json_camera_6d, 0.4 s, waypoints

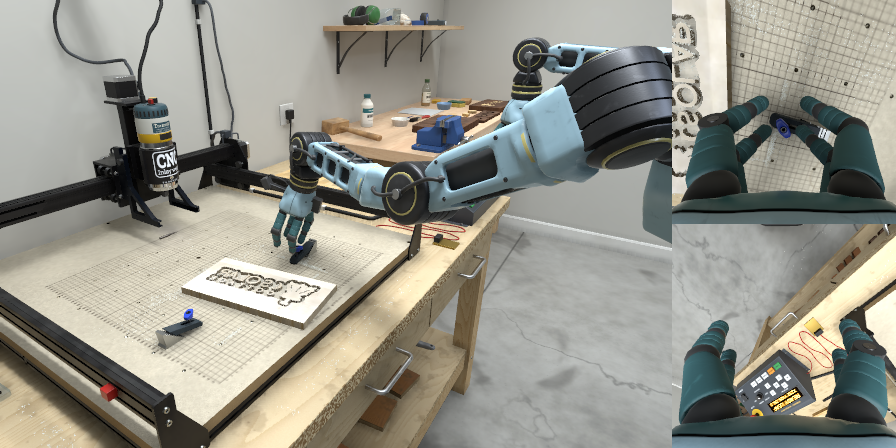R 404 -144 1003, 1 92 40, -98 9 -18, 112, tips 19 -66 131, 19 66 131, -19 66 131, -19 -66 131. L -103 35 995, -24 84 49, 34 -40 85, 32, tips 19 24 131, 19 -24 131, -19 -22 131, -19 22 131. Camera 481, 0 -92 -40
{"right": {"position": [0.404, -0.144, 1.003], "rotation": [0.196, 0.391, -0.899, -0.981, 0.086, -0.177], "gripper": 0.112, "thumb": [0.019, -0.066, 0.131], "index": [0.019, 0.066, 0.131], "middle": [-0.019, 0.066, 0.131], "ring": [-0.019, -0.066, 0.131]}, "left": {"position": [-0.103, 0.035, 0.995], "rotation": [-0.908, -0.374, 0.187, 0.341, -0.403, 0.849], "gripper": 0.032, "thumb": [0.019, 0.024, 0.131], "index": [0.019, -0.024, 0.131], "middle": [-0.019, -0.022, 0.131], "ring": [-0.019, 0.022, 0.131]}}

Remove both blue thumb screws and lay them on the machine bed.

{"right": {"position": [0.404, -0.145, 1.002], "rotation": [0.196, 0.392, -0.899, -0.981, 0.084, -0.177], "gripper": 0.112, "thumb": [0.019, -0.066, 0.131], "index": [0.019, 0.066, 0.131], "middle": [-0.019, 0.066, 0.131], "ring": [-0.019, -0.066, 0.131]}, "left": {"position": [-0.090, 0.028, 1.001], "rotation": [-0.206, -0.662, 0.721, 0.977, -0.092, 0.195], "gripper": 0.032, "thumb": [0.019, 0.024, 0.131], "index": [0.019, -0.024, 0.131], "middle": [-0.019, -0.023, 0.131], "ring": [-0.019, 0.023, 0.131]}}
